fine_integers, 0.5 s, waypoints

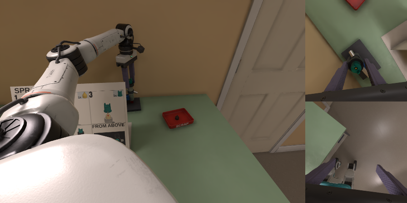R 410 -160 340, 0 0 -100, 0 -100 0, 128. L 398 688 155, 0 0 -100, -82 -57 0, 53. Base. Head 55 36. Camera 120 72 514, 46 66 -59, 82 -57 0
41031,-16019,34000,-31405,21,-13,12800,39754,68807,15498,-27815,14561,29,5271,0,0,0,9607,6290

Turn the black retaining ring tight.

41010,-16037,34011,-31402,22,-12,12800,39752,68801,15483,-31416,437,51,5270,-1,2,4,9594,6289
